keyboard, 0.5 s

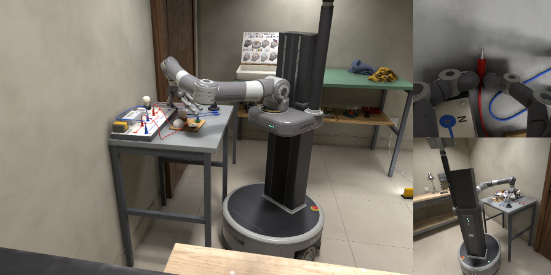R -156 586 1767, 15 97 16, 92 -8 -37, 4, tips 0 -16 158, 30 116 164, 0 11 159, -30 113 166. Base. Camera 1396, 0 39 92, 100 1 0

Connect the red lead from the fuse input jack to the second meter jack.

> d1 r15 s1 k1 q3 l1 x4 thumb 0 4 -2 index 0 -12 8 middle 0 -6 -3 ring 0 -11 7
